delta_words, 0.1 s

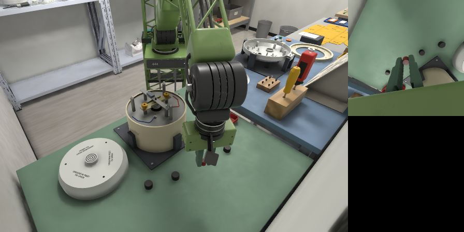R 78 451 328, 0 100 1, -98 0 -18, 15. Base. Camera 585, 0 66 75, 100 0 0

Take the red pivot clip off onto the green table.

R right 2 down 57 near 5 cw 6 close 15 B500500500
